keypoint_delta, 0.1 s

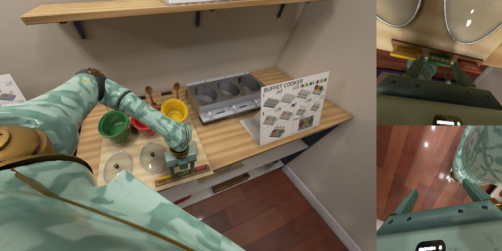R 303 904 -200, -13 97 -22, -87 0 49, 110. L -23 555 215, 5 98 -20, 96 1 29, 70. Base. Head 30 50. Camera 1462, 0 77 64, 100 0 0

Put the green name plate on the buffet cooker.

R500500500 L500509500500500500500501500 B500500500
